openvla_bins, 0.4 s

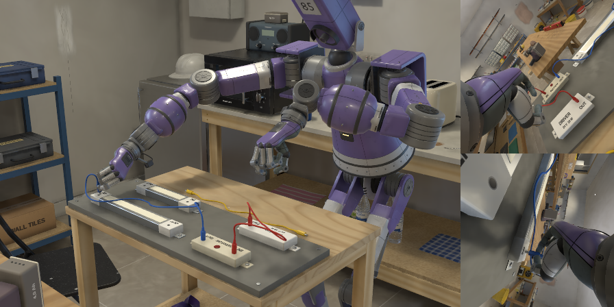R -397 99 1737, -83 55 -5, 24 29 -93, 1, tips 18 34 106, 19 55 108, 7 45 63, -10 43 56. L 101 56 1457, 2 100 7, 83 -6 55, 12, tips 18 -28 107, 17 -66 108, 6 -43 74, -10 -40 66. Base. Camera 689, -1 -95 -31

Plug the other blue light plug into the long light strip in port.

126 130 128 128 128 128 1 129 129 127 128 128 128 128 128 128 128 128 128 128 128 128 128 128 128 33 128 128 128 128 128 128 128 128 128 128 128 128 128 128 128
